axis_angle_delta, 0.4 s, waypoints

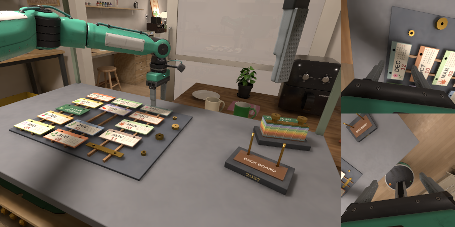R 498 -59 334, 0 0 -100, 0 -100 0, 110. L 647 573 66, 0 -1 -100, -84 -55 1, 72. Base. Camera 269 -131 387, 48 77 -43, 86 -51 4

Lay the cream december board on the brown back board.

right position: 0.0 -0.1 0.0
left position: 0.0 0.4 -0.3; rotation: 0.68 0.42 0.60 0.7
base: 0.0 0.0 0.0
